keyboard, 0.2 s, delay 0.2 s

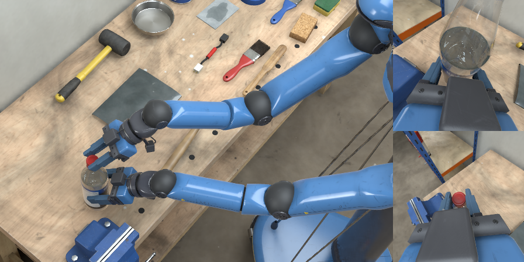R -159 1526 858, -75 60 -30, -37 0 93, 33. L -154 1683 858, -85 50 18, 20 -1 98, 71. Camera 2655, 7 84 53, 100 -8 0

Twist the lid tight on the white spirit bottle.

R> e12 x9 L> x8
